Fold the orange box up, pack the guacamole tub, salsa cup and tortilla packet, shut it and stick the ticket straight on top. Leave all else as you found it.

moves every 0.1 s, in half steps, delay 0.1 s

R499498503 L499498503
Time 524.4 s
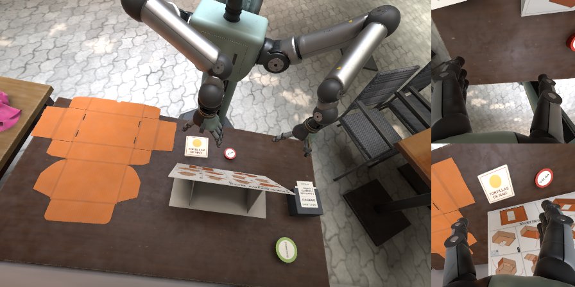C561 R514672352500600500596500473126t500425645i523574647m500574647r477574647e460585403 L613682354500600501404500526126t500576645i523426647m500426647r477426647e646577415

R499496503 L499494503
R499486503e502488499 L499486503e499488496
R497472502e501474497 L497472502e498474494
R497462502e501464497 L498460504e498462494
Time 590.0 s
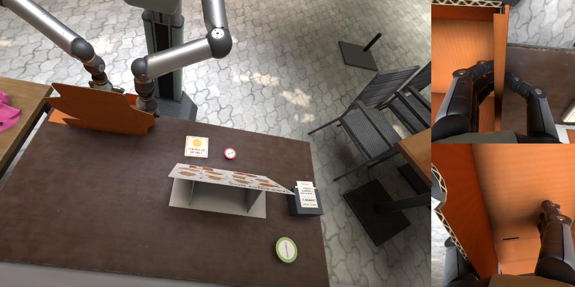C561 R402718411500600493490493401126t500424645i523574647m500574647r477574646e340615440 L453714394497600500599503490006t500510643i523485644m500486646r477486646e520615413

L497446502t500500499i500499500r500499500e500452493
L498422501t500501499i500497500m500497500r500497500e500418490
Rt500501499 L498422501t500508500i500493501m500494500r500494500e497414492
Re519512492 L503434498502500503500t500505502i500497502m500500501r500501500e510426500
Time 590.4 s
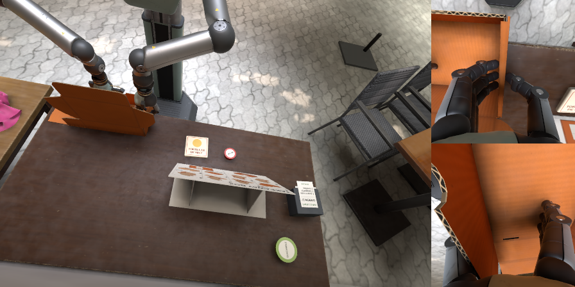C561 R402718411500600493490493401126t500424645i523574647m500574647r477574647e340615440 L453702394496600500599504490011t500512643i523483644m500484646r477484646e521601411

L535448483503496522500t500505502i500503502m500503501r500504500e584456520
R497522507i500495501 L570460471502494542500t500504501i500508501
Rt500499500 L590464465502494552500t500502501i500504500m500505500r500503500
Rm500495502 L589470460502494552500i500505500r500502500
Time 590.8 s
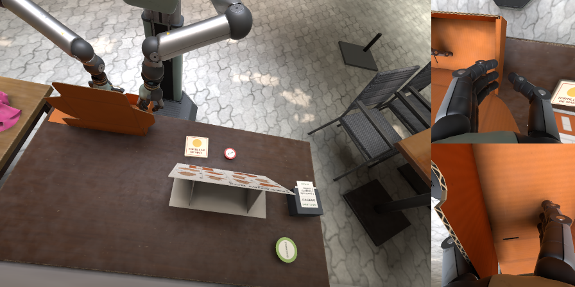C561 R402718411500600493491493401126t500425644i523574647m500574647r477574647e340615440 L461691390476597501597524493016t500518644i523485647m500485647r477487646e547597421

L578478451502492552500t500494499i500502499m500503499r500502499
Rt500500501 L570488442502492552500t500499500i500501500m500501500r500501500
L556494430500492553500t500497500i500501500
Rr500494502 L543500417500492553500t500496499i500502500m500502500r500501500
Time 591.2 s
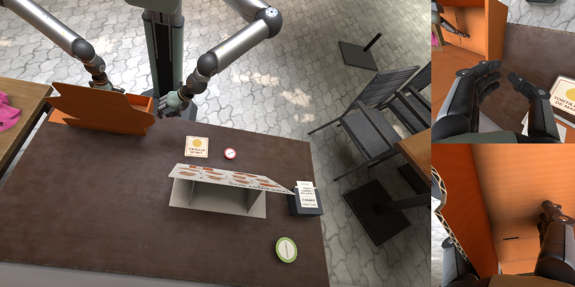C561 R402718411499600493490493401126t500424644i523574646m500574646r477574647e340615440 L477686379440580500580560499011t500516644i523487646m500488646r477488646e567605436

L522502412501494550500t500488495i500507498m500507497r500506498
L503504413502494545500t500499500i500501500m500499500r500500501
L468504432500496529500t500498500i500501500m500501500r500501500
L436502457t500504502i500497501m500496501r500497501e451520461
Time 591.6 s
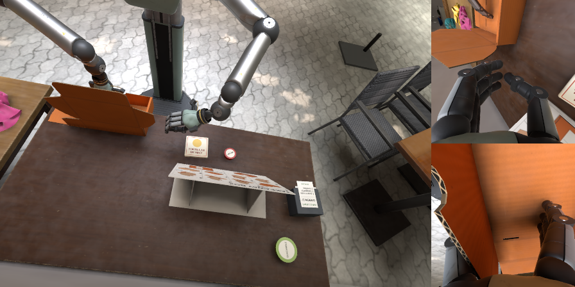C561 R402718411499600493490493401126t500424645i523574646m500574646r477574647e340615440 L481686361416555497555584503002t500511643i523490646m500491646r477490646e560614432

Ri500495503 L415498483t500502502e460508470
L417498506e475508481
Rm500495503 L451500538t500501501
Ri500495502 L489500566
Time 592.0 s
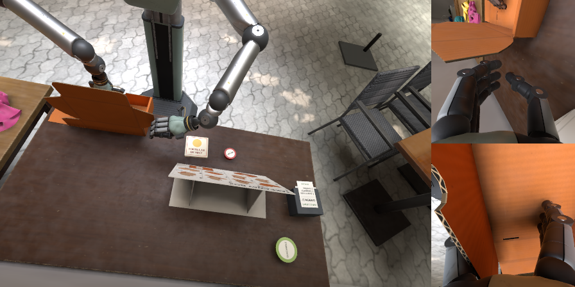C561 R402718411500600493491493401126t500424645i523574647m500574646r477574646e340615440 L464686359415553497553585503008t500513645i523488646m500488646r477488646e556616429

L507500573
Rm500494502 L503500571
L489500568
L476500568
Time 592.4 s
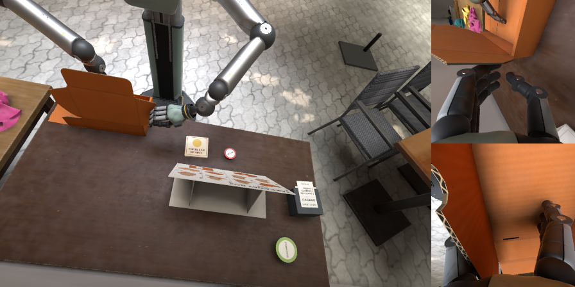C561 R402718411500600493490493401126t500424645i523574647m500574647r477574647e340615440 L465686374415553496553585503008t500513645i523488646m500488646r477488647e566616437

L465500565i500499501
L455500555
Rr500495502 L445502540e489508491
Rm500494502 L437500524e478506479
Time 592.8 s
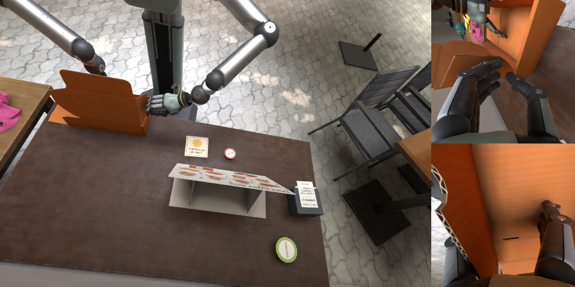C561 R402718411500600493490493401126t500424645i523574647m500574647r477574647e340615440 L457686386415553496553585503008t500513645i523490646m500488646r477488647e567618439

L435500508i500497501
L437500497i500499501
Rm500494502 L447500483i500500499r500496502
L457498473i500501499r500495502
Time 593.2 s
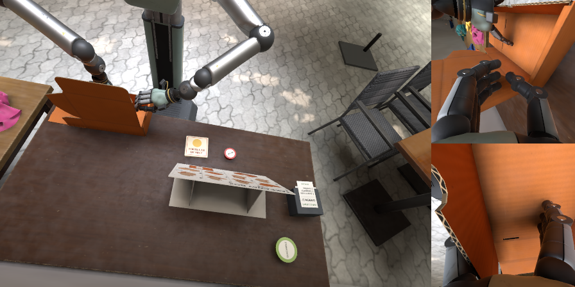C561 R402718411500600493490493401126t500424645i523574647m500574647r477574646e340615440 L444686388415553496553585503008t500513645i523487647m500488646r477491645e561620433

L468498468r500495502
L477500470r500494502
L487500477
L495500486
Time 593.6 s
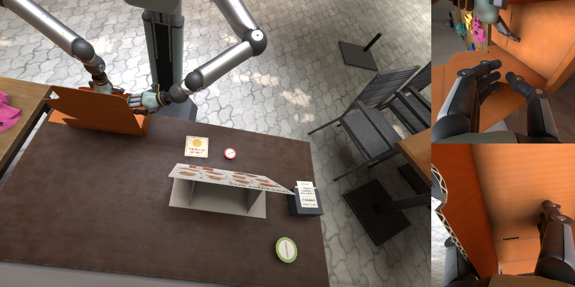C561 R402718411500600493490493401126t500424645i523574647m500574646r477574646e340615440 L438686382415553497553585503008t500513645i523488646m500488646r477489646e555621429

hold
L499500496
hold
L501500504r500498501
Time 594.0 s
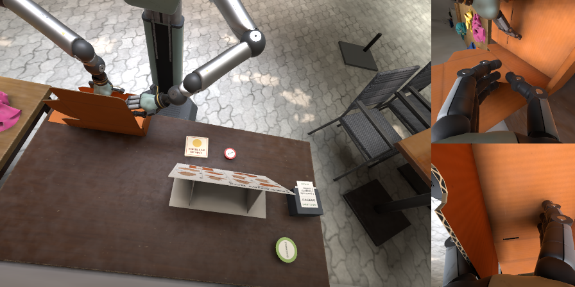C561 R402718411500600493490493401126t500424645i523574647m500574646r477574646e340615440 L438686380415553496553585503008t500513645i523488646m500488646r477487647e554621429

L514500527
L529500546r500499501
Rr500494503 L548502545
L560500531r500501500e548482538
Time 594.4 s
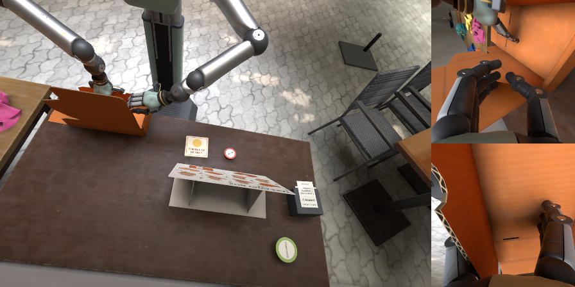C561 R402718411500600493490493401126t500424645i523574647m500574646r477574646e340615440 L443686387415553496553585503008t500513645i523488646m500488646r477485648e562620435

L572502520
L578502514r500502499
Rr500494502 L586502516
L592500517
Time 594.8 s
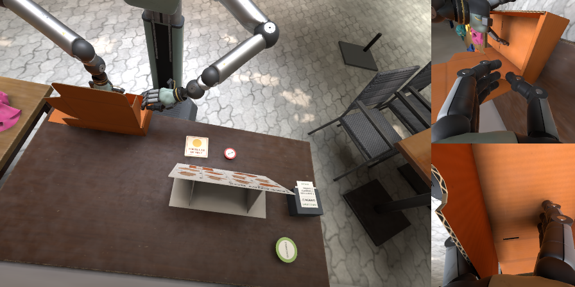C561 R402718411500600493490493401126t500424645i523574647m500574646r477574647e340616440 L459686391415553496553585503008t500513645i523488646m500488646r477487647e573616445

L557500512
L518500505
hold
Ri500495501
